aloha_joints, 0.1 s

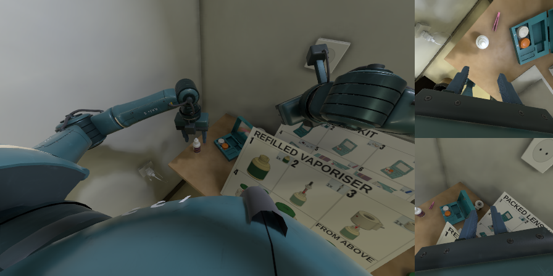R joints 86 39 -76 132 42 -94 -132, 473 -99 348, 80 8 -60, 40 -82 42, 28. L joints 56 41 -60 108 -112 100 68, 440 175 152, 3 -5 -100, 18 -98 5, 60. Torso joints 453. Base. Head 17 49. Camera 104 23 578, 63 19 -75, 29 -96 0
[0.977, 0.724, -1.043, 1.882, -1.962, 1.737, 1.181, 0.55, 1.496, 0.684, -1.320, 2.302, 0.735, -1.646, -2.306, 0.25, 0.453, 0.000, 0.000, 0.000, 0.297, 0.854]

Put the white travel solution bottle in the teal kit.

[0.916, 0.821, -1.004, 1.940, -1.957, 1.595, 1.029, 0.55, 1.482, 0.839, -1.235, 2.379, 0.865, -1.657, -2.255, 0.25, 0.453, 0.000, 0.000, 0.000, 0.296, 0.853]
